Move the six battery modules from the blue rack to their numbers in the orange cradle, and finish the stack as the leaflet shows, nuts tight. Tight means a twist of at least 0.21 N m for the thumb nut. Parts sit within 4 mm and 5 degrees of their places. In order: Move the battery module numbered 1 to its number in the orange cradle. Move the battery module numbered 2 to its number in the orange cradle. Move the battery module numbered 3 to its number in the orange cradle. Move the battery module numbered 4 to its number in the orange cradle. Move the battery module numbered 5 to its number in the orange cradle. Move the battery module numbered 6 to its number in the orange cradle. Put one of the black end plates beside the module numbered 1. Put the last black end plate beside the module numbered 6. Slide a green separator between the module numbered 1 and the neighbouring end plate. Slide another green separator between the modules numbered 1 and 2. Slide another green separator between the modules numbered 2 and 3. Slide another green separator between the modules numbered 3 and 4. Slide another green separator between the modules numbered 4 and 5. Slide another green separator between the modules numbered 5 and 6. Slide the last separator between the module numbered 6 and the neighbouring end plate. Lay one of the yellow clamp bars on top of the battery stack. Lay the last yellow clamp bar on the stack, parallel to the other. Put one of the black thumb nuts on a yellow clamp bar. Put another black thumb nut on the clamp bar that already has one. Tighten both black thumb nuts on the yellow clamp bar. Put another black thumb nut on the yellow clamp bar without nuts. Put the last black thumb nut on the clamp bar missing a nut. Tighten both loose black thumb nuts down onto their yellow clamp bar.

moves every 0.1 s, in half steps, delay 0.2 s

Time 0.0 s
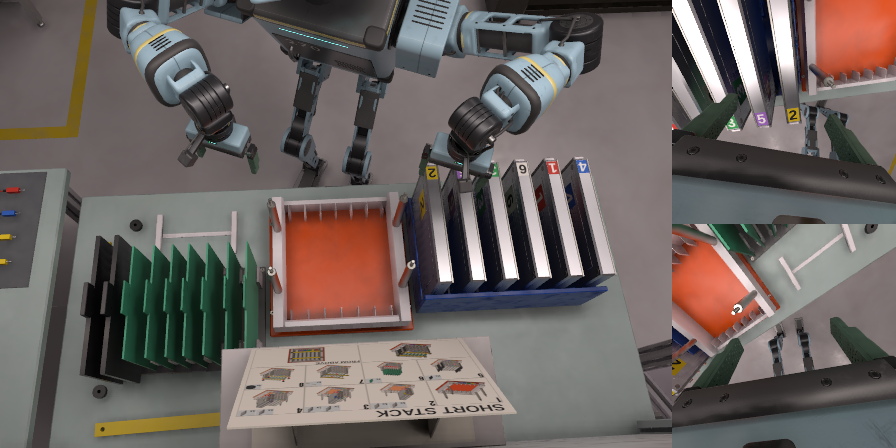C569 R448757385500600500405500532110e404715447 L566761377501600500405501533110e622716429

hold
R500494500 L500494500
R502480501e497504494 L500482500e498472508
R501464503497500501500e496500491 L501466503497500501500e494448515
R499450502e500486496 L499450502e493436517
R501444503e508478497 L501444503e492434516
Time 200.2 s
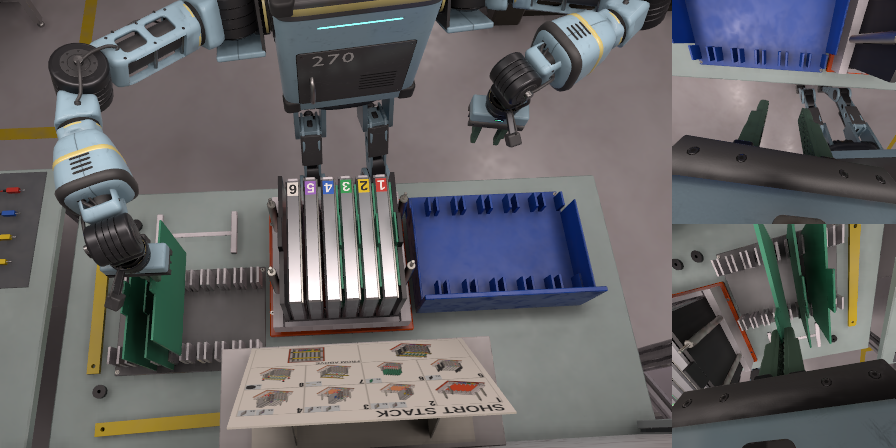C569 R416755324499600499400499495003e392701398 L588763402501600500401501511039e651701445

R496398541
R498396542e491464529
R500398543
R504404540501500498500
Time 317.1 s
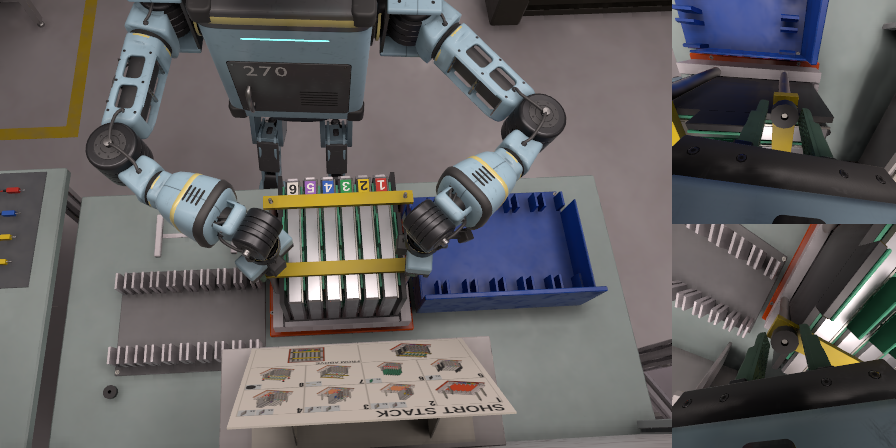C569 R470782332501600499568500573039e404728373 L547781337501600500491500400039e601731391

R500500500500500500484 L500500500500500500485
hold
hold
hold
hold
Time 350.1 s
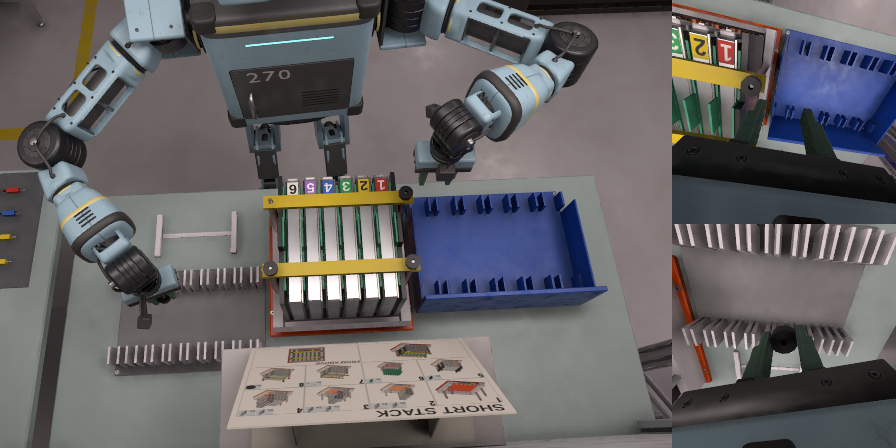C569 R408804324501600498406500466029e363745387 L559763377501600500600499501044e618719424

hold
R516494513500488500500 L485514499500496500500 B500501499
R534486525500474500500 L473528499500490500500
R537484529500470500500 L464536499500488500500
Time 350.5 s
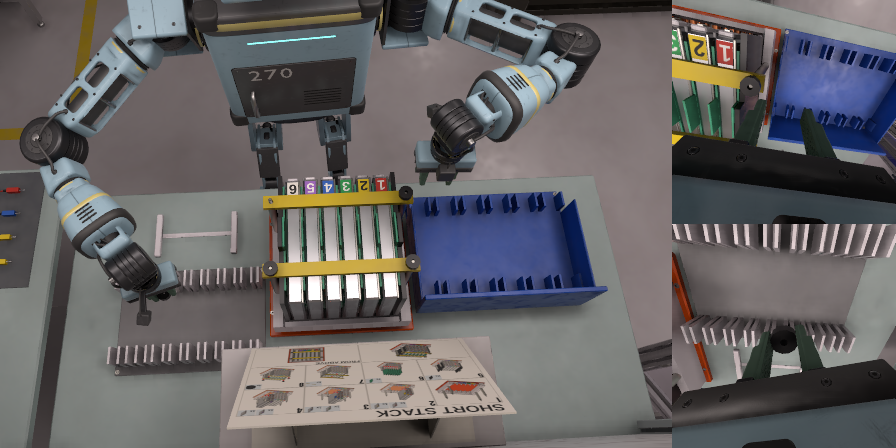C569 R408804324501600499406500465029e363745387 L558763377501600500600499501044e618720423

R534486525500468500500 L458536498500488500500
R539484529500462500500 L454542496500488500500
R550480538500454500500 L459548496500490500500
R561474548500446500500 L473544499500494500500
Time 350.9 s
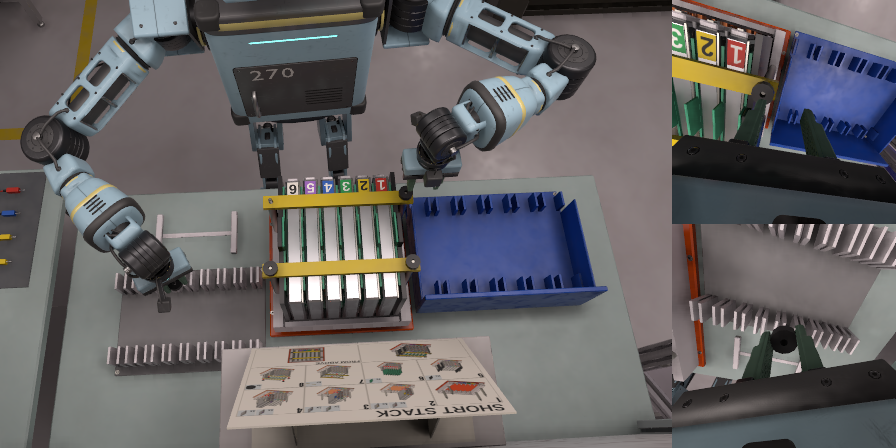C569 R416801331501600498417500444029e363744387 L550771376501600500599499510044e614723416

R566470551502440501500 L484536501
R566468551502438501500 L493522501
R563468551500438500500
R560466550500440500500e523488478
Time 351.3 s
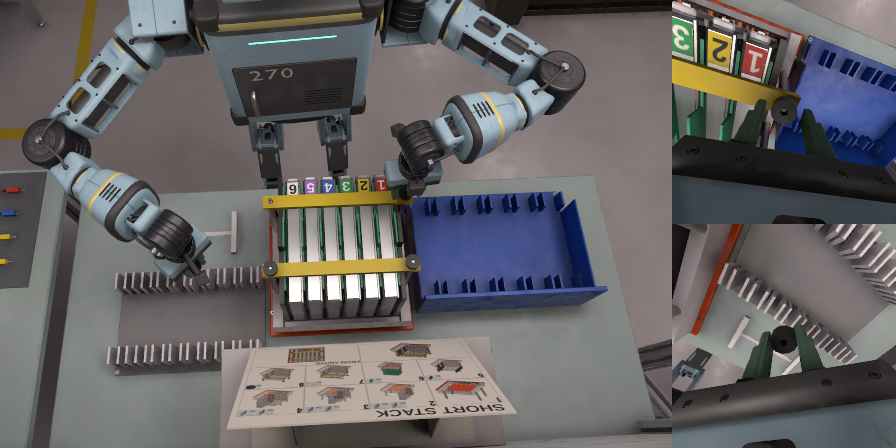C569 R430795341500600499447499415029e367744384 L545780376502600500599498514044e612727413

R561466548503440499500e527486474
R559464547503438499500
R555462545500438500500
R549458544500438500500
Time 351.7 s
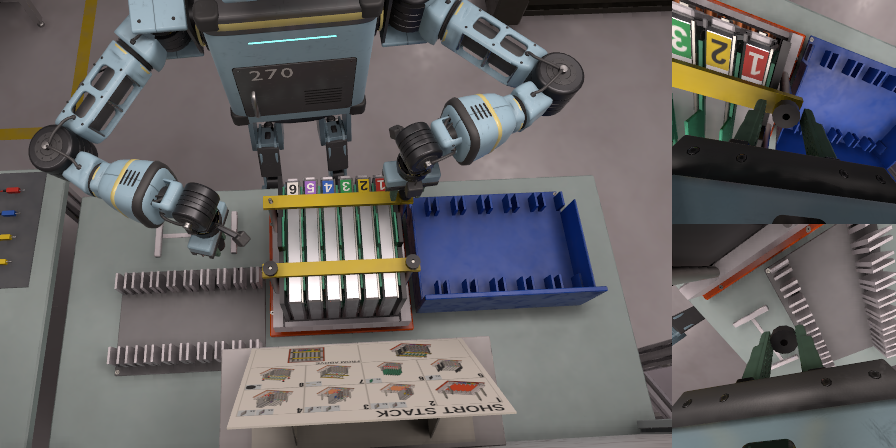C569 R443788351501600499490499401029e372742379 L545780376502600500599498514044e612727413

R547458543500440500500
R546460542500440500500e537468472
R547462543500440500500e537456472
R550472542502446501500e544468473
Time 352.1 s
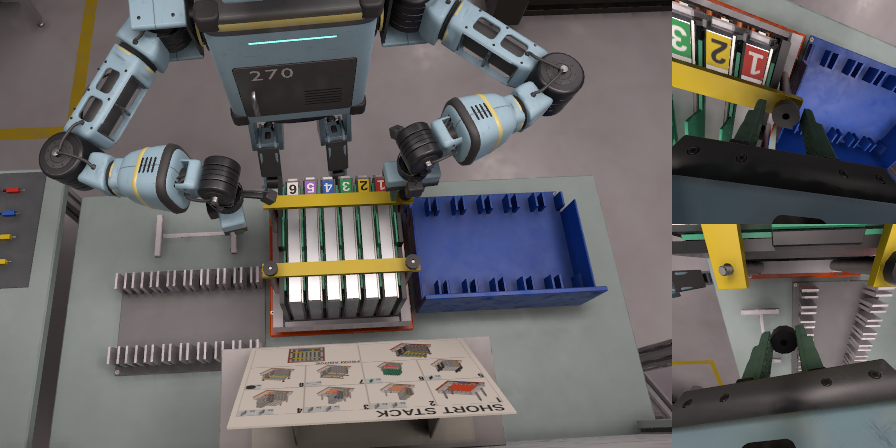C569 R454779361501600499535498406029e380737373 L545780376502600500599498514044e612727413

R551484540502456501500e548488478
R543502534501472498500e542504484
R534512525501484498500
R519512515
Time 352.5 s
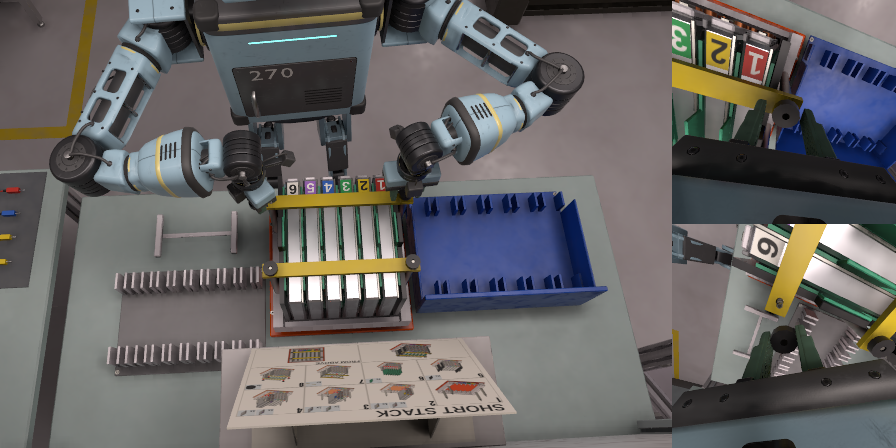C569 R465774370501600499567499426029e390733368 L545780376502600500599498514044e612727413

R507502504
hold
hold
hold
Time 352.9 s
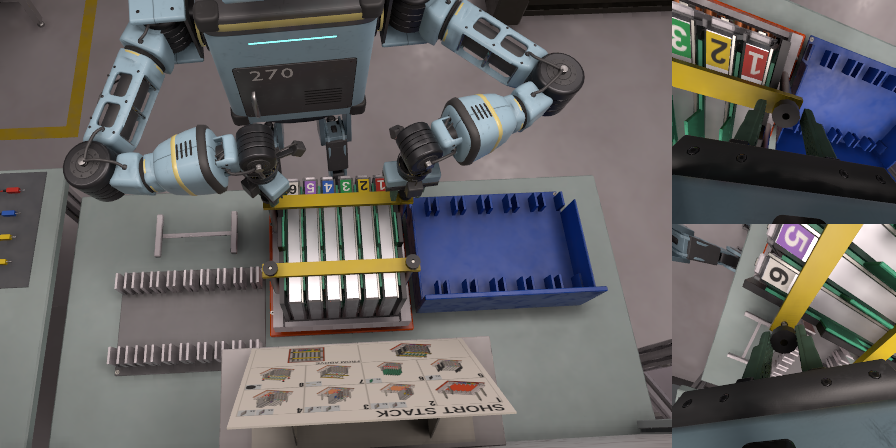C569 R468776372501600500570499429029e392734367 L545780376502600500599498514044e612727413

hold
hold
R497500501
hold
R500500500
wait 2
R502504501
R504510502498498499500
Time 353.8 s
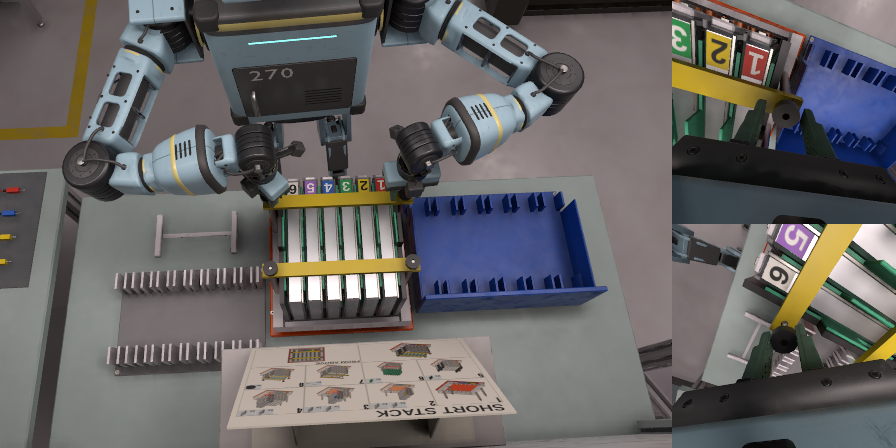C569 R468776372501600500570499429029e392735367 L545780376502600500599498514044e612727413

R504514502
R502514501
R500514500
R500512500
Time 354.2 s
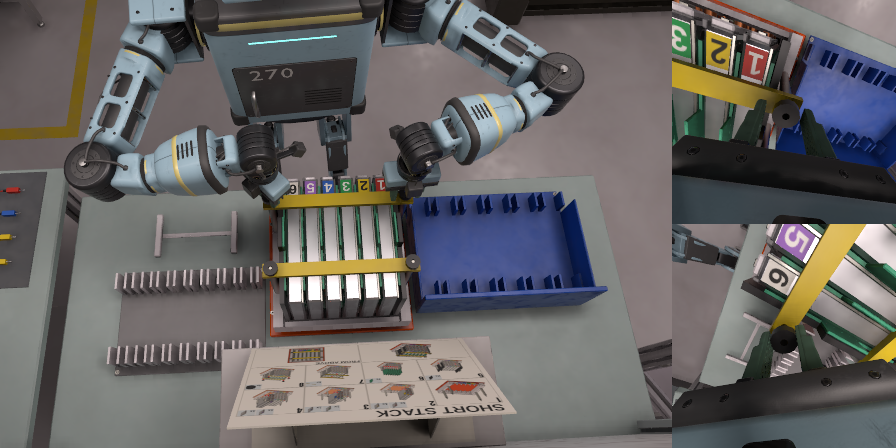C569 R469778373502600499571498429029e392736367 L545780376502600500599498514044e612727413

R500508500
hold
hold
R498500499499500502504 L500500500500500500479
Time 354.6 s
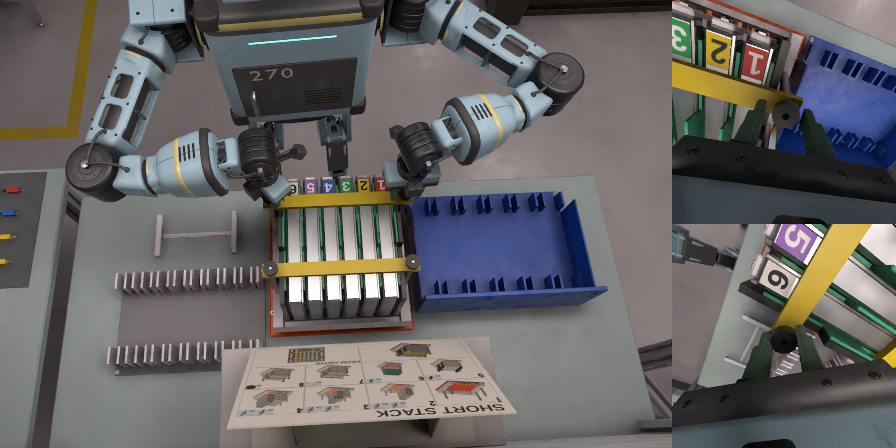C569 R469780373502600499571498429029e392737368 L545780376502600500599498514044e612727413

hold
hold
hold
R500500500500524500500 L496500500499506502500
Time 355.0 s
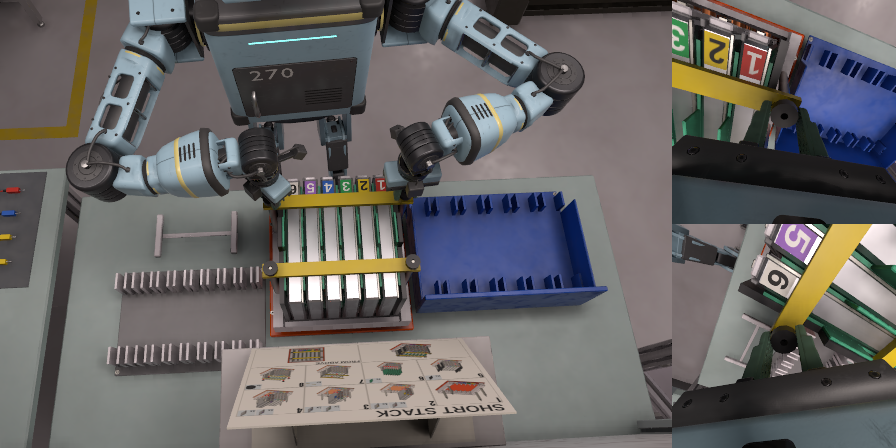C569 R469780373502600499571498429029e392737368 L545780376502600500599498514031e612727413

R500500500500566500500 L496500500499518502500
R500500500500594500500 L496500500500528500490
R500502500500604500500e502506501 L496500500500532500500
R498502499500604500500e497482496 L496500500499532502500
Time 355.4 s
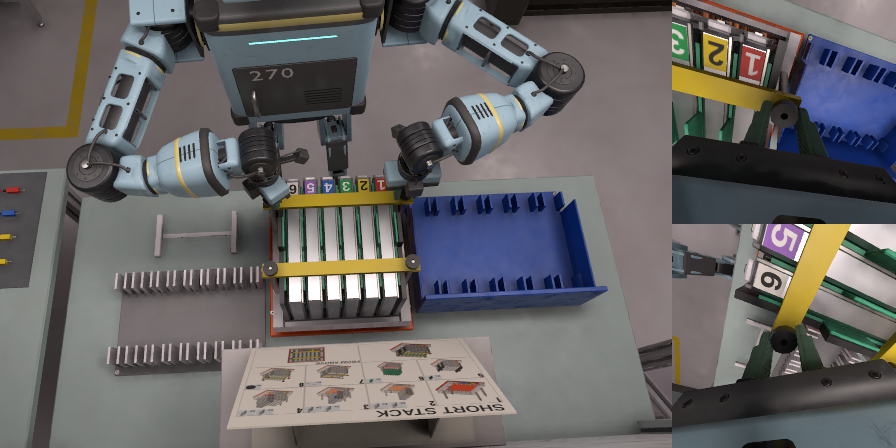C569 R469780372502600499545498411029e392738368 L545780376502600500600498506031e612727413

R498502499500604500500 L496500500502534501500
R500502500500604500500 L497500501502534501500e499492497
R499502502500604500500 L498500499499532502500
R499502502500604500500 L498500499500532500500
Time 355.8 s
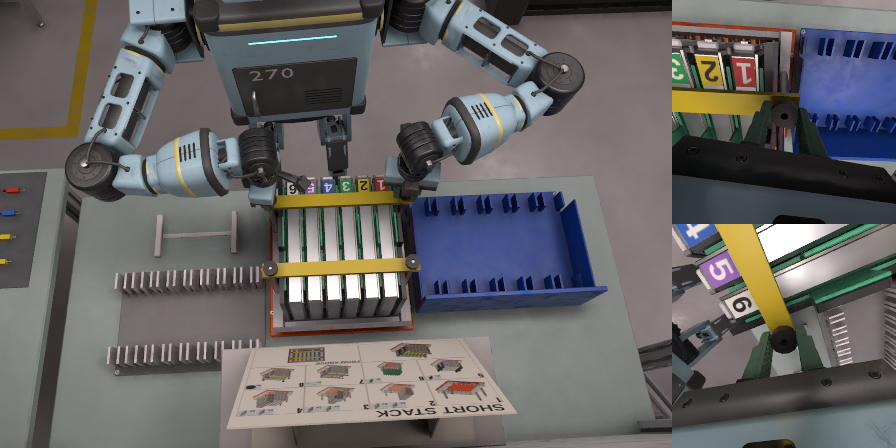C569 R469780372501600499470499405029e392737367 L545780376502600500598498482031e612727413

R499502502500606500500e499506502 L498500499500532500500
R499502502500606500500 L498500499499532502500
R499502502500606500500e497490501 L498500499499532502500
R499502502500604500500e496484498 L498500499500532500500
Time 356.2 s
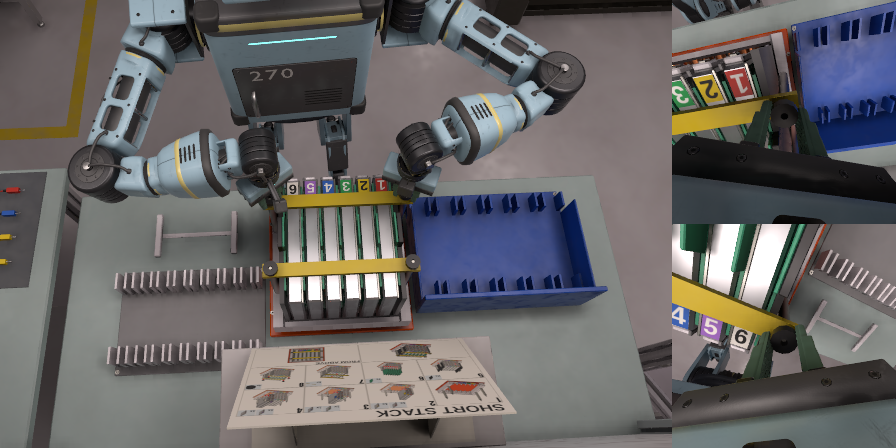C569 R469780372501600499412501453029e393739368 L545780376502600500591499460031e612726413

R499502502500604500500 L498500499500530500500
R499502502500606500500 L498500499500530500500
R501502503501606498500 L498500499500532500500
R501502503500604500500e499508502 L498500499500532500500
